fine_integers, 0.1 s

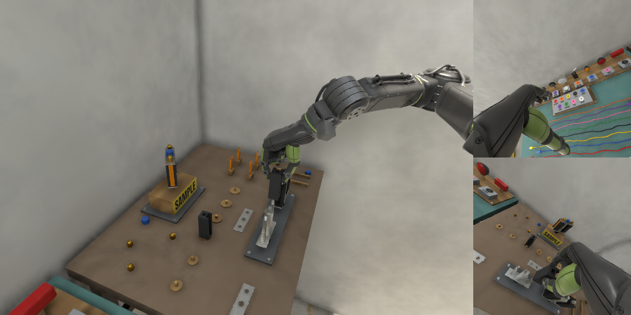R 372 -384 190, 0 0 -100, 97 -24 0, 9, tips 17 30 124, 17 63 126, 6 45 63, -10 43 56, -22 42 51. L 511 320 382, 0 0 -100, -100 0 0, 96, tips 15 12 123, 21 -106 124, 4 -106 125, -13 -107 122, -28 -104 102. Base. Camera 401 137 547, 11 -85 -52, -99 -14 3
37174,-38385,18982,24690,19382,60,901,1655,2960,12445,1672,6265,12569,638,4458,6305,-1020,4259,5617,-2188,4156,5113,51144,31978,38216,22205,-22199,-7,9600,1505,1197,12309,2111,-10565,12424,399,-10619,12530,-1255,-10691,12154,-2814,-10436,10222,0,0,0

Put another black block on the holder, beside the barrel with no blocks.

37177,-38419,18874,24706,19303,68,0,1919,5066,11740,1916,4181,11765,639,4460,6297,-1054,4213,5571,-2131,4085,5129,51141,31980,38214,22208,-22200,-10,9600,1502,1196,12309,2112,-10565,12424,399,-10618,12530,-1256,-10691,12154,-2816,-10435,10223,3,8,2
